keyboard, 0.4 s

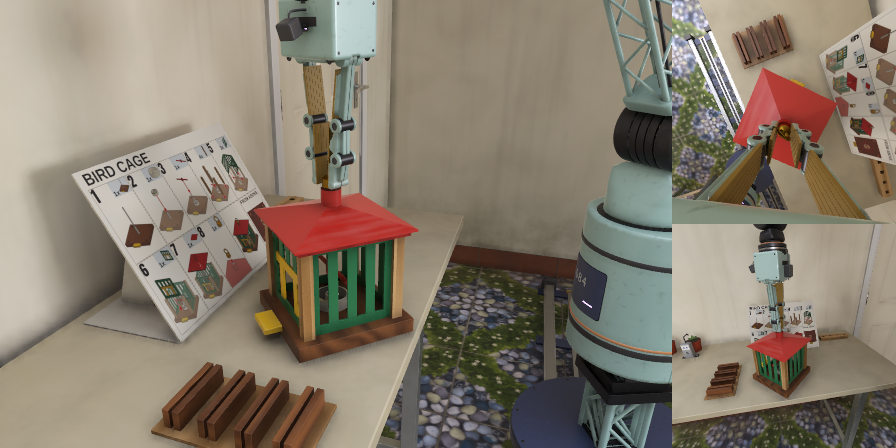R -12 216 771, 0 100 0, -66 0 75, 24. Base. Camera 475, 0 37 93, 100 1 0

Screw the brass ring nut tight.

> d1 e34 x24
